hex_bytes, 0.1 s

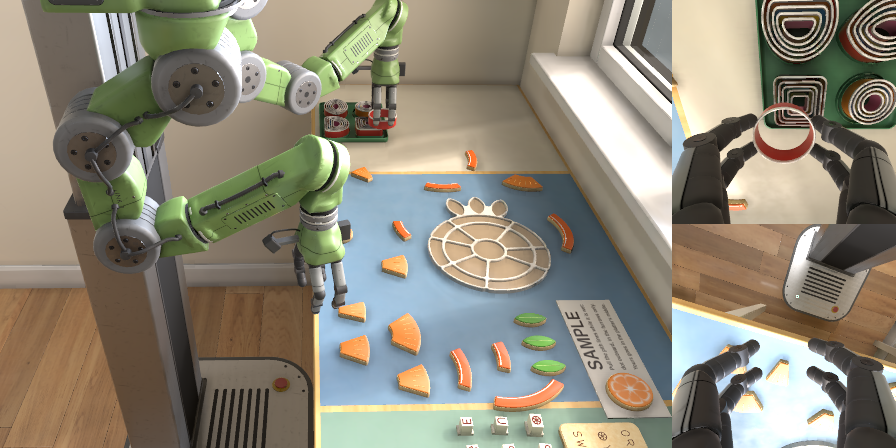R -16 757 827, 0 100 0, -35 0 94, 53, tips 18 -34 146, 18 35 146, -18 35 146, -18 -35 147. L 132 758 1495, 1 100 -2, 0 2 100, 60, tips 19 38 147, 18 -38 147, -18 -38 147, -18 38 146. Base. Camera 825, 1 60 80, 100 -2 0

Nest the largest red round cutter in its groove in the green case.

8008008008008008009368008008008008008008008008008008008008529007FB800800800A56800800800800800800800800800800800800800800800
